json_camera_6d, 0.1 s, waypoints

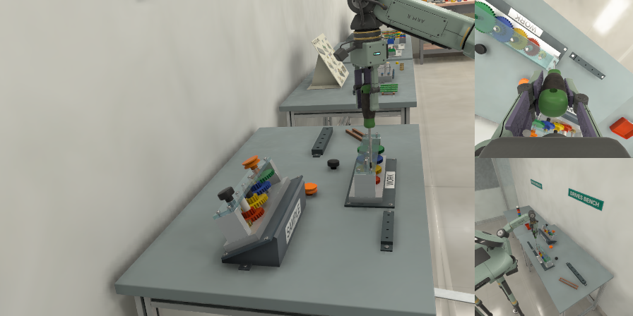R 326 -140 1214, 12 94 32, 27 28 -92, 33. Base. Camera 568, -11 -94 -32
{"arm": {"position": [0.326, -0.140, 1.214], "rotation": [0.956, -0.194, 0.218, 0.267, 0.276, -0.923], "gripper": 0.033}, "base": [0.000, 0.000, 0.000]}

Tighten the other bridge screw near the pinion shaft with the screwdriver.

{"arm": {"position": [0.322, -0.140, 1.215], "rotation": [0.377, -0.337, 0.863, 0.919, 0.023, -0.393], "gripper": 0.000}, "base": [0.000, 0.000, 0.000]}
